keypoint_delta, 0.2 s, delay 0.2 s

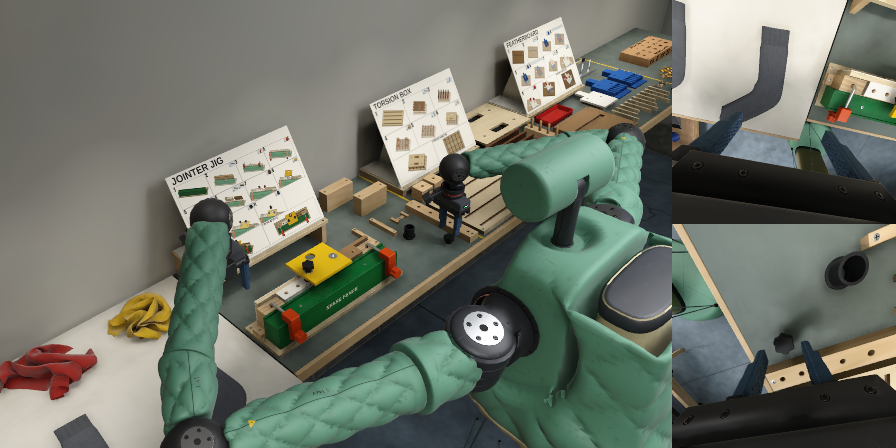R 312 1207 1679, 0 100 0, -59 0 81, 47. L -277 991 1138, 0 100 0, 72 0 70, 110. Base. Camera 1264, -2 58 82, 100 3 0

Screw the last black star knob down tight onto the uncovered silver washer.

R501526501499501498499501499 L500500500500500500500500500 B500500500
